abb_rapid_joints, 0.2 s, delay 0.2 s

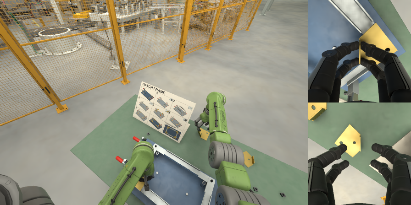R joints 10 27 34 36 41 -121 -72, 621 -293 958, 0 0 -100, -22 98 0, 46, tips 19 -31 147, 18 31 147, -18 31 147, -18 -31 146. L joints -32 -48 67 89 54 -142 10, 305 67 955, -1 4 -100, -24 97 4, 0, tips 18 6 146, 18 -6 146, -18 -6 145, -18 6 146. Torso joints 819. Base. Camera 114 5 1669, 71 5 -70, 6 -100 0
T_ROB_R: MoveAbsJ [10.0,27.0,34.2,36.3,41.3,-120.6,-71.5], vmax, fine, tool0;
T_ROB_R: g_MoveTo 45.8;
T_ROB_R: Set_thumb [18.9,-31.1,146.7];
T_ROB_R: Set_index [18.4,30.7,146.8];
T_ROB_R: Set_middle [-18.4,30.6,146.6];
T_ROB_R: Set_ring [-18.4,-30.7,146.5];
T_ROB_L: MoveAbsJ [-31.7,-48.1,67.1,89.1,53.6,-141.5,10.4], vmax, fine, tool0;
T_ROB_L: g_MoveTo 0.0;
T_ROB_L: Set_thumb [18.3,6.0,146.1];
T_ROB_L: Set_index [18.4,-6.2,146.2];
T_ROB_L: Set_middle [-18.4,-5.8,145.4];
T_ROB_L: Set_ring [-18.4,6.5,145.6];
Set_torso [819.4];
Set_base [0.0,0.0,0.0];

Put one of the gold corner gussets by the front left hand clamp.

T_ROB_R: g_MoveTo 45.9;
T_ROB_R: Set_thumb [18.9,-31.2,146.7];
T_ROB_R: Set_index [18.4,30.8,146.8];
T_ROB_R: Set_middle [-18.4,30.6,146.5];
T_ROB_R: Set_ring [-18.4,-31.4,146.4];
T_ROB_L: MoveAbsJ [-31.7,-47.3,65.0,89.4,52.0,-139.4,9.0], vmax, fine, tool0;
T_ROB_L: g_MoveTo 0.2;
T_ROB_L: Set_thumb [18.3,-21.6,128.8];
T_ROB_L: Set_index [18.4,32.7,118.0];
T_ROB_L: Set_middle [-18.4,29.2,121.4];
T_ROB_L: Set_ring [-18.4,-30.5,118.6];
Set_base [-0.1,0.1,0.0];
